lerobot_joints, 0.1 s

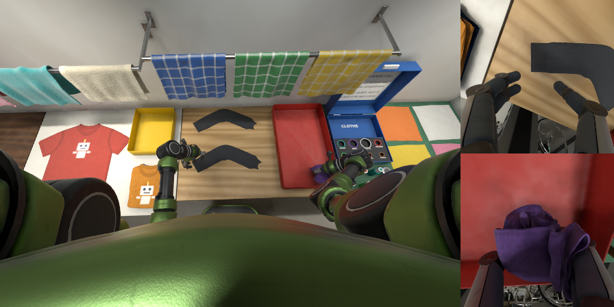R joints 52 14 56 23 -104 35, 346 -494 48, 0 1 -100, 3 -100 -1, 21, tips 0 -20 146, 12 19 147, -12 18 147. L joints 5 -15 101 38 -73 106, 390 179 122, 0 0 -100, 47 -88 0, 53, tips 0 36 146, 12 -34 147, -12 -34 146. Torso joints 816. Base. Head 0 69. Camera 88 -2 1015, 36 0 -93, 0 -100 0
{"right_j1.pos": 52.2, "right_j2.pos": 14.0, "right_j3.pos": 56.2, "right_j4.pos": 23.0, "right_j5.pos": -103.6, "right_j6.pos": 34.7, "right_grip.pos": 17, "right_thumb_x.pos": 0.0, "right_thumb_y.pos": -19.5, "right_thumb_z.pos": 145.8, "right_index_x.pos": 11.5, "right_index_y.pos": 18.7, "right_index_z.pos": 146.8, "right_middle_x.pos": -11.5, "right_middle_y.pos": 18.3, "right_middle_z.pos": 146.7, "left_j1.pos": 4.6, "left_j2.pos": -15.1, "left_j3.pos": 101.3, "left_j4.pos": 38.4, "left_j5.pos": -72.5, "left_j6.pos": 105.8, "left_grip.pos": 42, "left_thumb_x.pos": 0.0, "left_thumb_y.pos": 35.5, "left_thumb_z.pos": 145.6, "left_index_x.pos": 11.5, "left_index_y.pos": -34.5, "left_index_z.pos": 146.9, "left_middle_x.pos": -11.5, "left_middle_y.pos": -33.8, "left_middle_z.pos": 146.5, "t1.pos": 815.8, "forward.pos": 0.0, "left.pos": 0.0, "turn_left.pos": 0.0, "pan.pos": 0.0, "tilt.pos": 68.7}

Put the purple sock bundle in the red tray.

{"right_j1.pos": 52.1, "right_j2.pos": 14.9, "right_j3.pos": 52.9, "right_j4.pos": 22.8, "right_j5.pos": -101.2, "right_j6.pos": 33.7, "right_grip.pos": 14, "right_thumb_x.pos": 0.0, "right_thumb_y.pos": -17.6, "right_thumb_z.pos": 145.2, "right_index_x.pos": 11.5, "right_index_y.pos": 17.5, "right_index_z.pos": 146.7, "right_middle_x.pos": -11.5, "right_middle_y.pos": 17.6, "right_middle_z.pos": 146.7, "left_j1.pos": 4.6, "left_j2.pos": -15.1, "left_j3.pos": 101.4, "left_j4.pos": 38.4, "left_j5.pos": -72.5, "left_j6.pos": 105.8, "left_grip.pos": 42, "left_thumb_x.pos": 0.0, "left_thumb_y.pos": 35.8, "left_thumb_z.pos": 145.6, "left_index_x.pos": 11.5, "left_index_y.pos": -34.9, "left_index_z.pos": 147.0, "left_middle_x.pos": -11.5, "left_middle_y.pos": -34.2, "left_middle_z.pos": 146.5, "t1.pos": 815.8, "forward.pos": -0.2, "left.pos": 0.0, "turn_left.pos": 0.0, "pan.pos": 0.1, "tilt.pos": 68.6}
